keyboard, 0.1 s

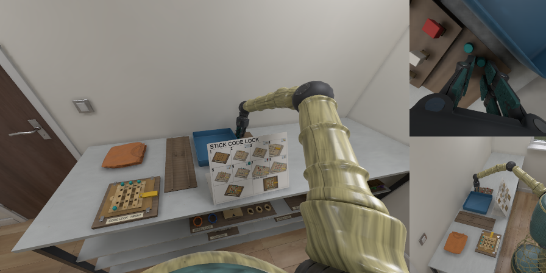R 281 633 880, 0 100 -1, -59 1 81, 22. Base. Camera 1501, 0 60 80, 100 0 0

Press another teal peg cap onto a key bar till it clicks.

> x22
